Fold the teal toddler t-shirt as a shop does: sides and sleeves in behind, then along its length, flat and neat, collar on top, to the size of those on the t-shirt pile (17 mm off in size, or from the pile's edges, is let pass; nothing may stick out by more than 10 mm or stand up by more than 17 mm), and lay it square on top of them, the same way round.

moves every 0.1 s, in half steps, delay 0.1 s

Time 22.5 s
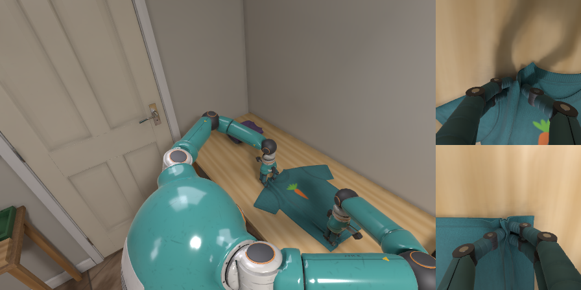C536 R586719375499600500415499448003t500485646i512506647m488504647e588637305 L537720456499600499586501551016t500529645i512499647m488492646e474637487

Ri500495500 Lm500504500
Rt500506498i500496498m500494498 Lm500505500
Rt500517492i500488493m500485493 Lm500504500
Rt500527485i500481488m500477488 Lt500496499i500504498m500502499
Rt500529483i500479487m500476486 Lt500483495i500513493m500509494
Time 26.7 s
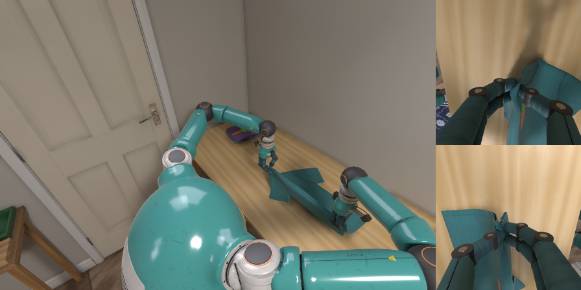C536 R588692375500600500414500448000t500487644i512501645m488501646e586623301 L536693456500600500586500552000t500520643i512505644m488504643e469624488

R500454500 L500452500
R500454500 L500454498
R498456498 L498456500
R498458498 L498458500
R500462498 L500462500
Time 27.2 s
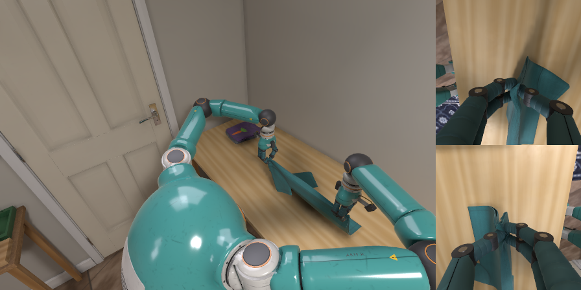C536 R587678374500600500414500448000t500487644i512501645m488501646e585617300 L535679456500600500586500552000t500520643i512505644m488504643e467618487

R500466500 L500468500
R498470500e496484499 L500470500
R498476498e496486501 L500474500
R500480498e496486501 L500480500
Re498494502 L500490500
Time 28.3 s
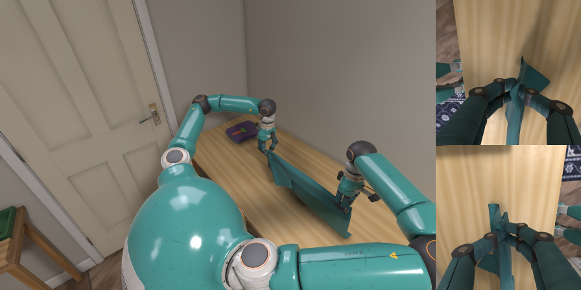C536 R587669374500600500414500448000t500487644i512501645m488501646e583613300 L536670456500600500586500552000t500520643i512505644m488504643e467615486

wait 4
R500490500 L498492500502500498500
R500480500502500498500 L498482500
R500472498 L498472498502500498500
R497468496501500496500 L498466498502500498500
R498462498501500496500 L498462498501500496500
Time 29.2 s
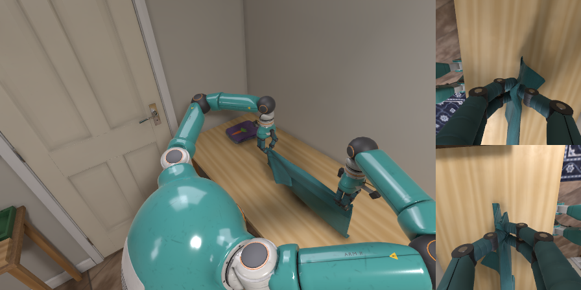C536 R586664374501600501414502448000t500487644i512501645m488501646e583612299 L535665455501600501586498552000t500520643i512505644m488504643e466613486

R496458499503500495500 L495458497503500495500e489478496
R495456497 L493456497503500495500e491474494
R493454495503500495500 L493454495503500495500
R493452495503502493500 L493452495503500495500
R491452494503502495500 L491452494503500495500
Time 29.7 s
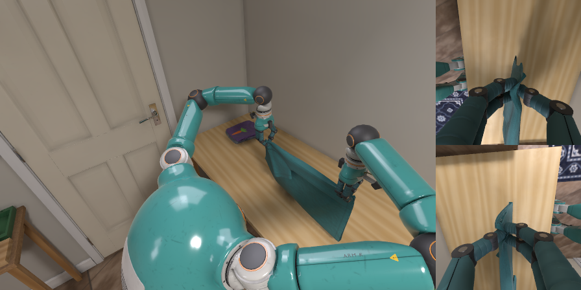C536 R585652373506600504415507448000t500487644i512501645m488501646e581608298 L534653454506600504585493551000t500520643i512505644m488504643e464608485

R489450494503500495500 L489450494503500495500
R488452492503500495500 L488452492503500495500
R486456491501500496500e488478492 L486456492503500495500
R486458491501500496500 L484458491503500495500
R482460489503500495500 L482460489
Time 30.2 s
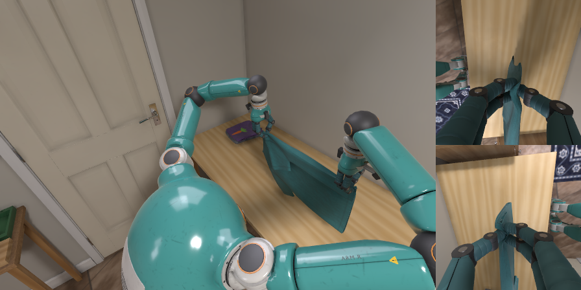C536 R582639371510599506415512449000t500487644i512501645m488501646e579603296 L531641453511599507585487551000t500520643i512505644m488504643e461603483

R481462487503500495500 L481462487502500498500
R482468489 L484468489503500495500
R484472491502500498500 L484472489
R486476492 L484478491502500498500
R488482492502500498500 L489482494
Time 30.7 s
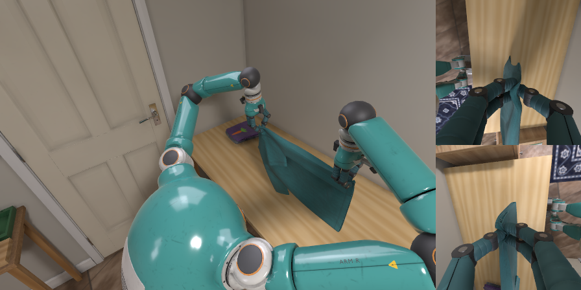C536 R577630368514599509415516449000t500487644i512501645m488501646e576599294 L526631449514599509585484551000t500520643i512505644m488504643e459600482

R493490495 L493490497e491490498
hold
hold
hold
hold
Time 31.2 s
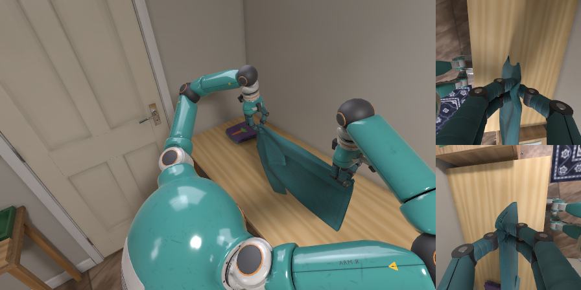C536 R576629367514599509416517449000t500487644i512501645m488501646e576598293 L525630449514599509585483551000t500520643i512505644m488504643e457598482

hold
hold
hold
hold
hold
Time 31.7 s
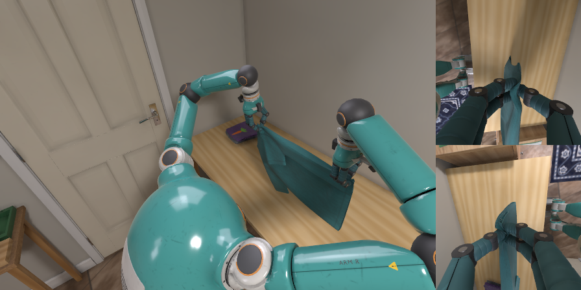C536 R576628367514599509416517449000t500487644i512501645m488501646e576598293 L525629449514599509585483551000t500520643i512505644m488504643e457598482

hold
hold
hold
hold
R505506503 L505504503
R511512506 L509510506
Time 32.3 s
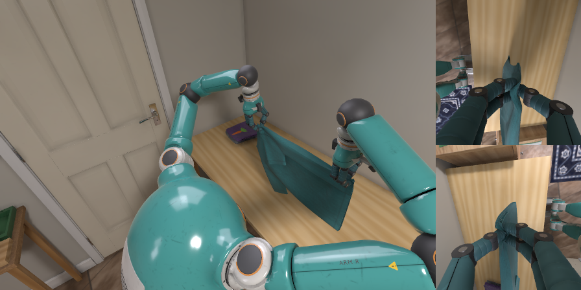C536 R576629368515599509416517449000t500487644i512501645m488501646e576598293 L525630449514599509585483551000t500520643i512505644m488504643e457598482

R514516508 L514516509
R516516509 L516518511
R518520511 L518520511
R521522512 L519520513
R523524514 L521522514
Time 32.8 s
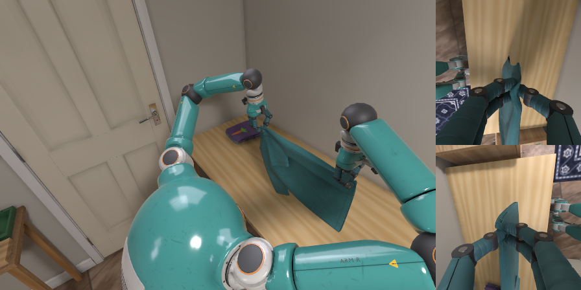C536 R580633370514599509416517449000t500487644i512501645m488501646e577600295 L529634451514599509585483551000t500520643i512505644m488504643e459600482

R523526516 L525526515
R525526515 L528528517
R527528515e504504509 L526528517
R530528517 L528528517
R530528519 L530530519
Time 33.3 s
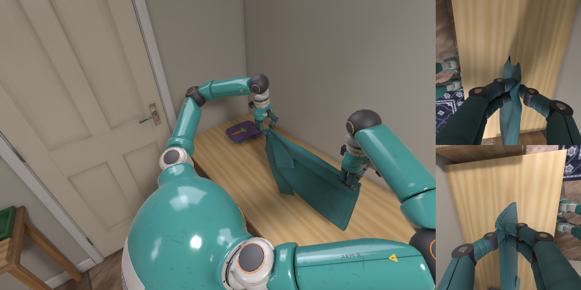C536 R587641375514599509415517449000t500487644i512501645m488501646e579603297 L536642456514599509585483551000t500520643i512505644m488504643e463603483

R530530521 L532530520
R532532520 L532530520
R532532520 L532532520
R534532518 L532530520
R532532520 L533530522
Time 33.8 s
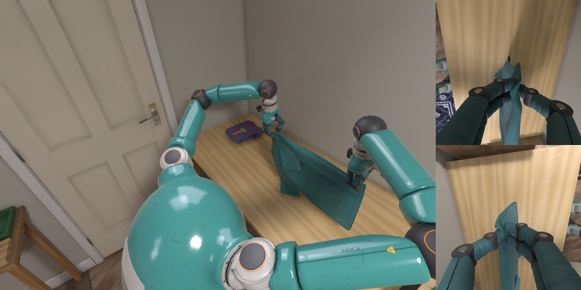C536 R596649380514599509415517449000t500487644i512501645m488501646e581607302 L545650461514599509585483551000t500520643i512505644m488504643e468607483

R532532520 L532532520
R532530520 L532532520
R532530520 L530530521
R532532518 L530532521e516512497
R532532516500500498500 L530530519e517508495
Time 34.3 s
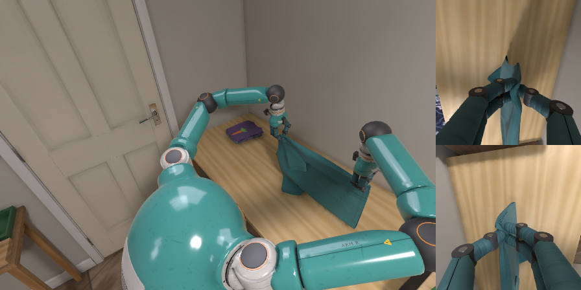C536 R605658386514599509415517449000t500487644i512501645m488501646e584611308 L554659467514599509585483551000t500520643i512505644m488504643e474612483

R528530517e503510518 L530528519
R528528517e504508520 L528528517
R528524517 L526526517
R525526515 L523526516
R523526514 L523526514
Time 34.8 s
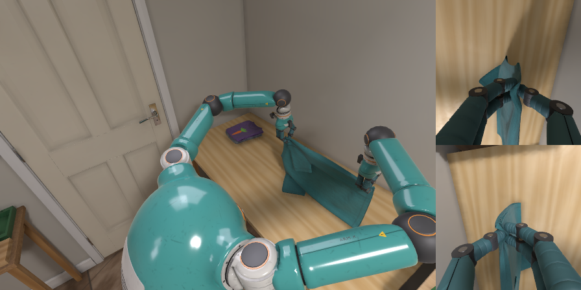C536 R613666391514599509416517449000t500487644i512501645m488501646e585615314 L562667472514599509585483551000t500520643i512505644m488504643e479615481

R521522512 L521522514
R518520511 L519518513
R516516511 L516516511
R514514509 L514514508
R511512506 L511512506
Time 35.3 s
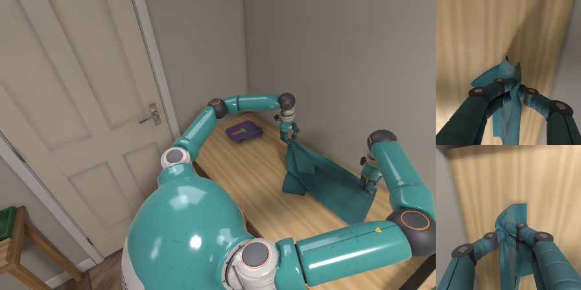C536 R618671394514599509416517449000t500487644i512501645m488501646e586619318 L567672476514599509584483551000t500520643i512505644m488504643e484618480

R507508503 L507508505
hold
hold
hold
hold
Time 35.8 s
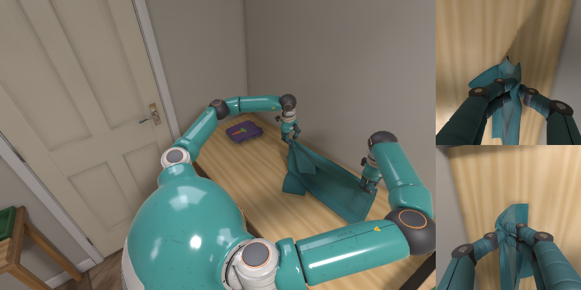C536 R619673395515599509416517449000t500487644i512501645m488501646e586620320 L568674476514599509584483551000t500520643i512505644m488504643e485619479

hold
hold
hold
hold
R502504502 L502502502
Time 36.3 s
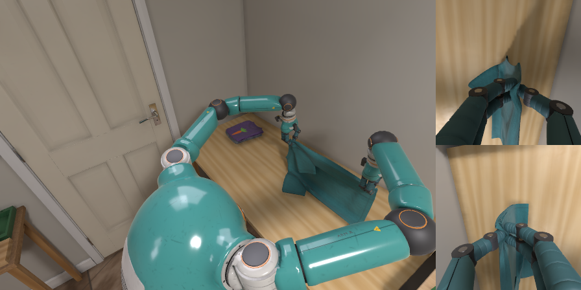C536 R619673395515599509416517449000t500487644i512501645m488501646e586620320 L568674476514599509584483551000t500520643i512505644m488504643e485619479

R504508501 L507506505
R505512503 L509510506
R503514504500502500500 L509510506
R502518502 L509512506500502500500
R500518500 L507514505
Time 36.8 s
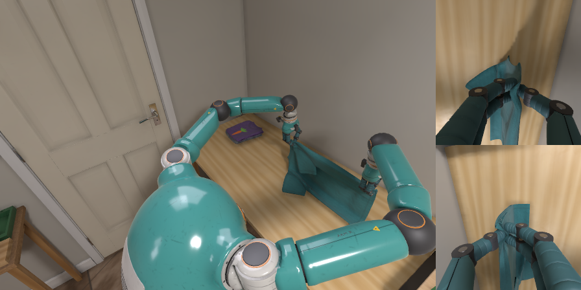C536 R620676396515599509415517450000t500487644i512501645m488501646e586621321 L570676477514599509585483551000t500520643i512505644m488504643e487621479

R495520497502500498500 L504518501502500498500
R491520494503500495500 L500520500503500495500
R488520492503500495500 L496522499
R486520491504500497500e502502479 L493524497503500495500
R484524489504500497500e502502477 L493526497503500495500
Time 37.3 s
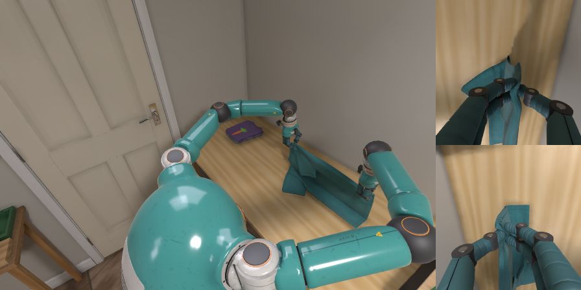C536 R618681394517598511416521450000t500487644i512501645m488501646e587623317 L571681478517598511585480550000t500520643i512505644m488504643e487623479

R484522489503500495500e502504477 L491526496503500495500
R484520489503500495500e500502480 L491522494503500495500
R484522489 L489524494501500496500
R484520491503500495500 L491520494501500496500
R482526489 L486528492501500496500
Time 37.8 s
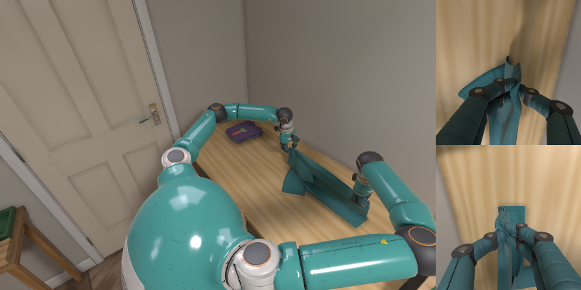C536 R614687392521597514417525451000t500487644i512501645m488501646e587624312 L568688476521597513583475549000t500520643i512505644m488504643e483625482

R484520489501500496500 L486522492503500495500
R484520489503500495500 L486520492503500495500
R484520489 L486520491503500495500
R484518489502500498500 L484520491
R484516489502500498500 L484518491502500498500
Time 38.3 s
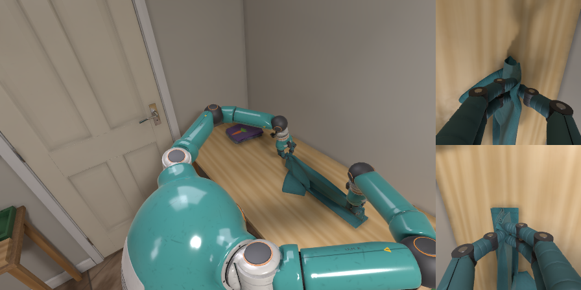C536 R609694388525596516418529451000t500487644i512501645m488501646e587626306 L564695474525596516582471548000t500520643i512505644m488504643e478628485

R484516491504500497500 L484516491501500496500
R484516491504500497500 L484514489501500496500
R486514491501500496500 L486512491502500498500
R488512492 L488510492502500498500
R488510492502500498500 L489510494502500498500
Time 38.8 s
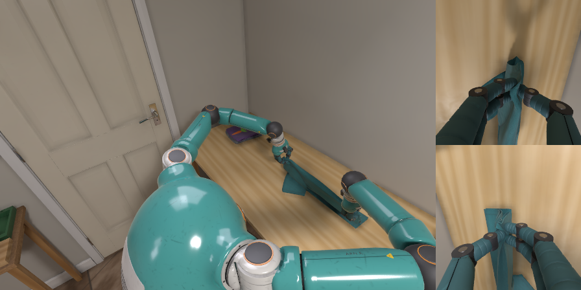C536 R605697386528594517419533452000t500487644i512501645m488501646e587627303 L560698471528595517582467548000t500520643i512505644m488504643e475629486

R491508494 L489510494
R493506495 L491508496502500500500
R497504496 L495504497
hold
hold
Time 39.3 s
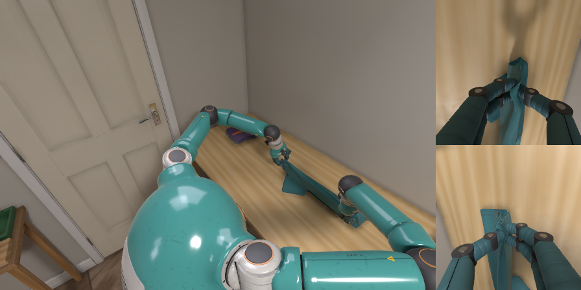C536 R603699385529594518419534452000t500487644i512501645m488501646e587628302 L558700470528594518581466548000t500520643i512505644m488504643e473629487

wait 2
R498504498502502498500 L496504499500500498500
R495508497 L493508497
R491512496 L491510496502500498500
R491512494502500498500 L489512494
R488516492 L486514492502500498500
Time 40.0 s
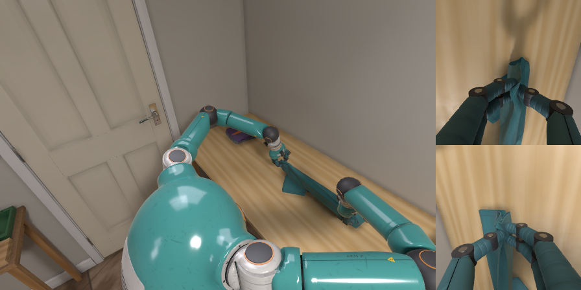C536 R602701384530594519419535453000t500487644i512501645m488501646e587629301 L557701469530594519581465547000t500520643i512505644m488504643e472630487

R488516492502500498500 L486516491501500496500
R486518492503500495500 L486518491501500496500
R484520491 L484520491502500498500
R484520489502500498500 L484520489502500498500e493502503
R484520489502500498500e499502496 L484520489502500498500
